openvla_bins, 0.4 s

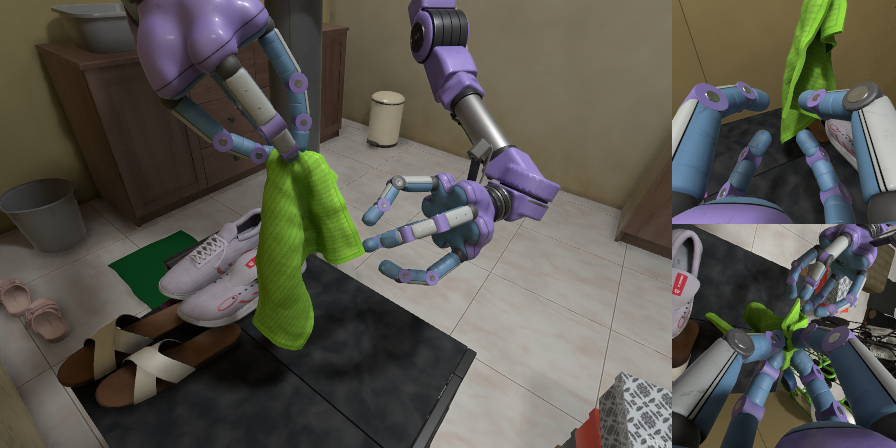R -64 -91 412, 48 63 61, 41 45 -79, 9, tips 0 -9 179, 16 6 180, 1 20 175, -8 2 178. L 66 25 494, -91 29 -31, -32 -95 6, 50, tips 0 35 179, 35 0 179, 0 -35 179, -34 0 179. Camera 572, 5 -80 -60

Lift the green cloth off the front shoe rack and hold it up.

128 128 128 128 129 127 0 128 128 128 128 128 128 128 128 128 128 128 128 103 136 119 128 128 128 65 128 128 128 128 128 128 128 128 128 128 128 128
